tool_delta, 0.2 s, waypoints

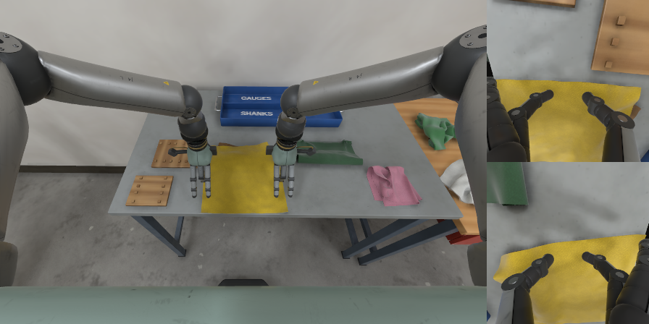R 129 623 408, 1 100 1, 1 1 -100, 45, tips 0 -32 145, 23 102 129, 0 30 147, -23 103 129. L -138 626 407, 0 100 1, 0 -1 100, 45, tips 0 32 145, 23 -103 129, 0 -30 147, -23 -102 129. Base. Head 0 54. Camera 670, 0 82 58, 100 0 0

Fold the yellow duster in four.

R502501519500500500501t500500500i500500500m500500500r500499500 L496503520500500500499t500500500i500500500m500501500r500500500 B500500500 E499500
